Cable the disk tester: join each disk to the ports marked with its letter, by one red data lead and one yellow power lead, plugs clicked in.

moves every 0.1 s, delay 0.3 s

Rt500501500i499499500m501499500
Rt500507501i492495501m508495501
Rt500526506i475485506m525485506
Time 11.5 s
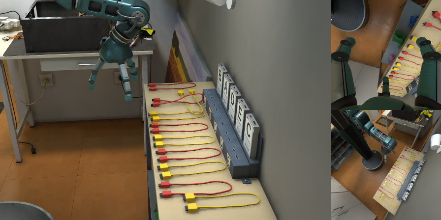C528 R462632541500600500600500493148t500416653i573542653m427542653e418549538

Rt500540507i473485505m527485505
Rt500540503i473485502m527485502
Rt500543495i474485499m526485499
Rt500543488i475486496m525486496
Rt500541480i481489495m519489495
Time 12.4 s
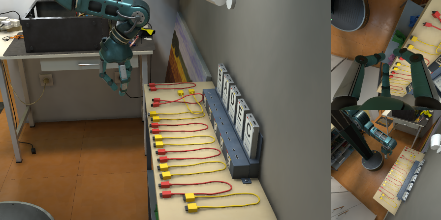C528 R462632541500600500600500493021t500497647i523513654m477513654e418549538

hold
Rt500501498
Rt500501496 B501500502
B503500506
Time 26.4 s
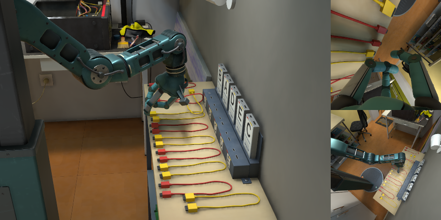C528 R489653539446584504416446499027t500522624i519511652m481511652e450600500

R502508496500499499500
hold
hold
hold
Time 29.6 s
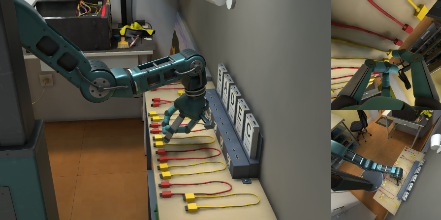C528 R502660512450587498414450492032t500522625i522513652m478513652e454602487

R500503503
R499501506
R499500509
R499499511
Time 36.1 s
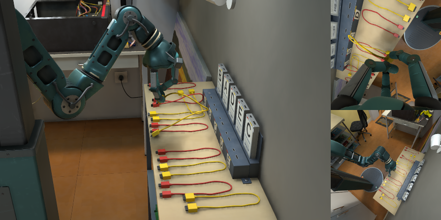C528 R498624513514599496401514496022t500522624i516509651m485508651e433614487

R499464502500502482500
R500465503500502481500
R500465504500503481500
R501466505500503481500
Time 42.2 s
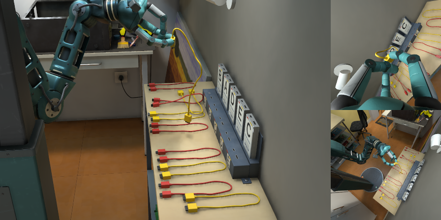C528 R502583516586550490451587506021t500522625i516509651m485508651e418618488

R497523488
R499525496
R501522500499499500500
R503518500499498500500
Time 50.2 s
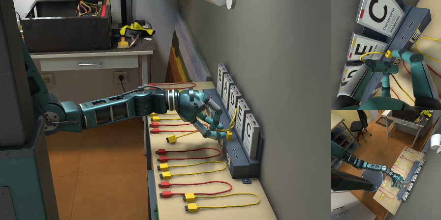C528 R538645504580560496440580501032t500522624i522513653m478513652e423619476

R485492511502511517500
R484495509502510517500
R484497508502509518500
R484500507501506519500
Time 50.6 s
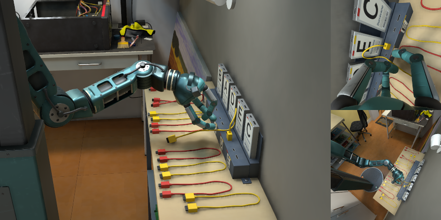C528 R533641507565575485427566516032t500522625i522513653m478513652e427617482

R484502506501505519500
R485504505502504519500
R485505505502502520500
R485506503502501520500
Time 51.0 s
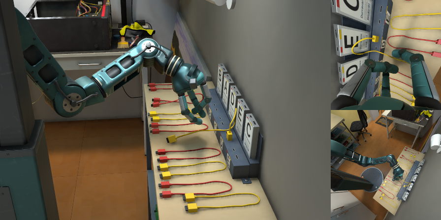C528 R525641511541589481414545526032t500522624i522513653m478513652e433614488

R485507503503500520500
R486509502503499520500
R486510502503498519500
R486511502503497519500
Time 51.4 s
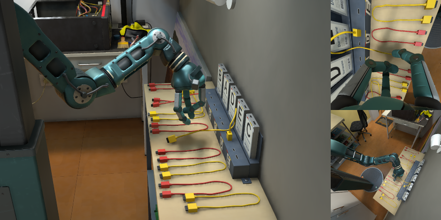C528 R518644513514598483406518530032t500522625i522513653m478513652e440609492

R487512502503496519500
R489513501503496519500
R490515501504496519500
R493514501504496519500
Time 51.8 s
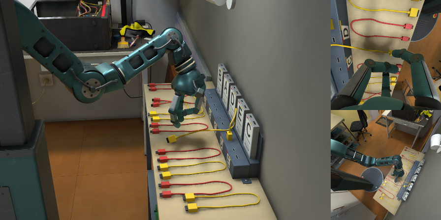C528 R511648514486598488404490526032t500522624i522513653m478513652e446606493

R496512501504495518500
R499509500503496514500
R500507500502498509500
R500504500501499504500
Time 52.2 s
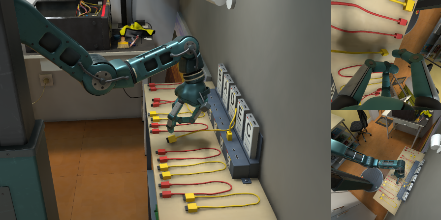C528 R506654514460591491409462519032t500522624i522513653m478513652e454600493

R500501500
R500500500500500500500
hold
hold
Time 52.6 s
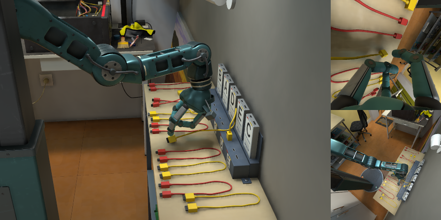C528 R506656515450586492414451515032t500522625i522513653m478513652e460594494

R498505500500503500500
R497511501500506500500
R497513501
R499510500
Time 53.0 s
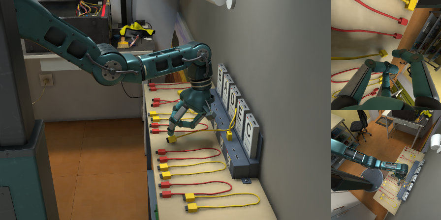C528 R506656515450586492414451515032t500522624i522513653m478513652e460594494

R500507500
R500505500
hold
hold
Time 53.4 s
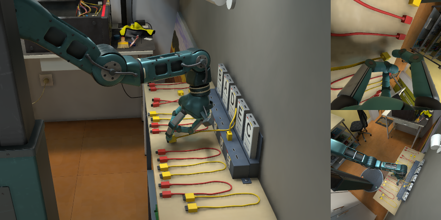C528 R505661515449586495415451520032t500522625i522513653m478513652e460594494

hold
hold
Ri492495500m509495501
Ri480489492m520489492
Ri478487488m521488489
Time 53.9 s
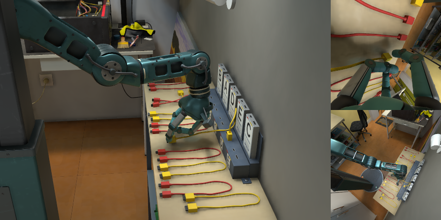C528 R505662515449586495415451520032t500522624i522513653m478513652e460594494

Ri479488486m521488486
Ri479488485m521488485
Ri479488484m521488484
hold
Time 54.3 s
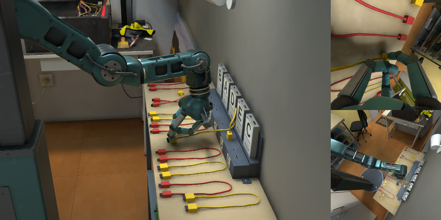C528 R505662515449586495415451520016t500522624i512507650m489507650e460594494

hold
Ri479488485
Rm520489485
hold
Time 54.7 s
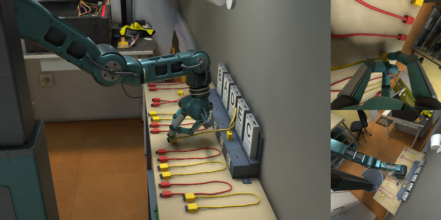C528 R505662515449586495415451520015t500522625i511507649m489506649e460594494

hold
R500493500500501499500
R500485500500501497500
R500474500499501491500
R499464500498501486500
R498454500497501483500
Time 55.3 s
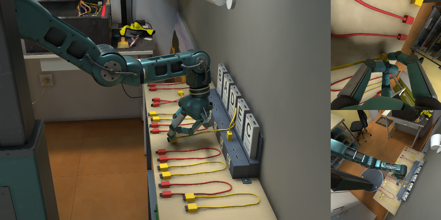C528 R505661515450586495415451520015t500522624i511507649m489506649e460595493

R498448500497502482500
R500444500497502481500
R501444500497502481500
R501445500497502481500
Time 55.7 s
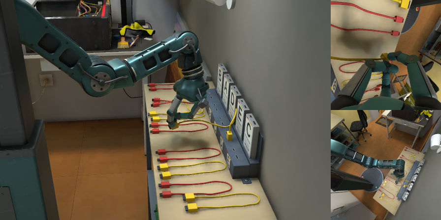C528 R506647515466594494408468522015t500522624i511507649m489506649e452602493

R501446501497502481500
R501446501497501481500
R502446501497501480500
R502448500497502480500
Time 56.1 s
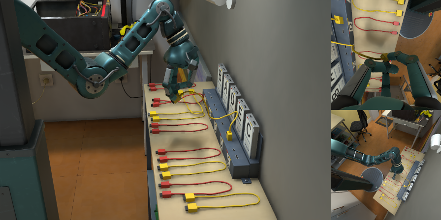C528 R507624515494599491404496526015t500522625i511507649m489506649e448604496

R502452500497502481500
R501459500498502481500
R501468501498502481500
R500483501497502483500
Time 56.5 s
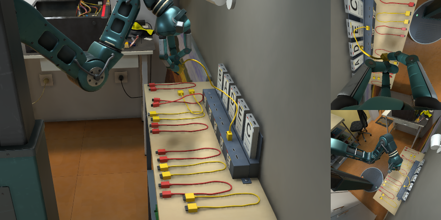C528 R508601515522597486407525528015t500522624i511507649m489506649e447601502

R499496501497501486500
R499502500499501492500
R500502500500500497500
hold
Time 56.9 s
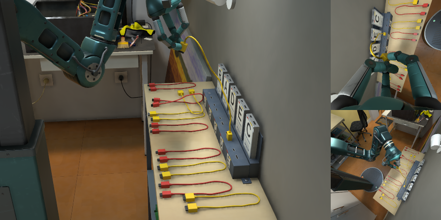C528 R509587515546587482418550529015t500522625i511507649m489506649e443602506

hold
R500500501500501500500
R500504502500502500500
R500518504500503501500
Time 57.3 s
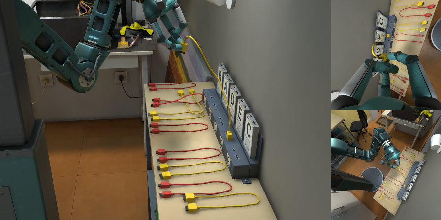C528 R509588515553583481422556528015t500522624i511507649m489506649e439604504

R500535505500503502500
R499546506501503501500
R499551506501503501500
R499552506501503501500
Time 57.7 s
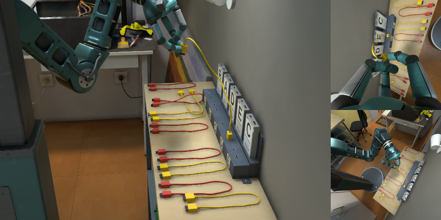C528 R509591516552583480422555530015t500522625i511507649m489506649e438605504

R500553506501503501500
R500553506501502502500
R500552505501502502500
R500552505501503501500
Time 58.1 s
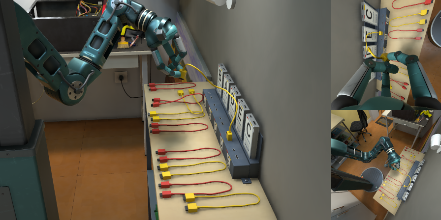C528 R509612518549584478423554534015t500522624i511507649m489506649e431611498

R499552505501503501500
R499549505501503501500
R500546505501503502500
R500539503501503502500
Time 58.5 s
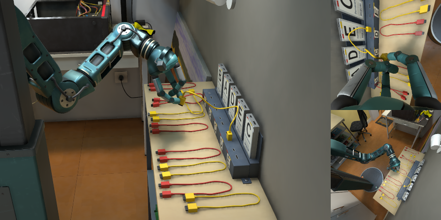C528 R509634520546586477423552538015t500522624i511507649m489506649e427614494

R500530502501503501500
R500520501
R500512501
R500505500500500501500
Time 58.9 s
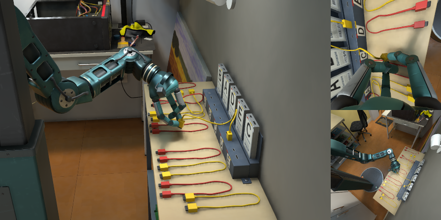C528 R509654522543587476424549542015t500522625i511507649m489506649e427614494

R500501500
hold
R500500500
Ri496498496m503498496
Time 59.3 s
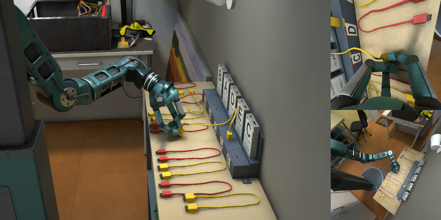C528 R509660523542587476424549543015t500522624i511507649m489506649e428614495

Ri511506498m489506498
hold
Ri511506497m489506497
Ri508505502m491505502
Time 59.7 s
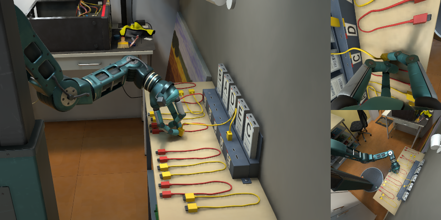C528 R509660522542587476424549543016t500522625i512507649m489506648e428613495

Ri503502504m496502505
Ri499499505m501499505
Rm503498504
hold
